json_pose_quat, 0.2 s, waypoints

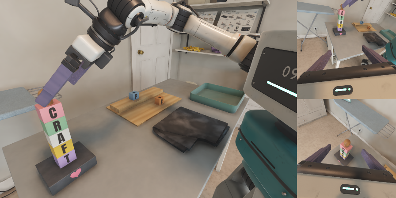R 640 -92 1109, 71 1 -71, 2 -100 0, 128. L 420 324 1051, 29 -82 -50, -80 -49 33, 128. Base. Camera 404 257 1254, 1 -90 -44, -100 -2 2
{"right": {"position": [0.640, -0.092, 1.109], "rotation": [0.002, -0.924, -0.011, -0.383], "gripper": 0.128}, "left": {"position": [0.420, 0.324, 1.051], "rotation": [0.363, 0.792, -0.350, 0.345], "gripper": 0.128}, "base": [0.000, 0.000, 0.000]}

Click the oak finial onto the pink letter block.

{"right": {"position": [0.603, -0.093, 1.126], "rotation": [0.001, -0.925, -0.011, -0.380]}}
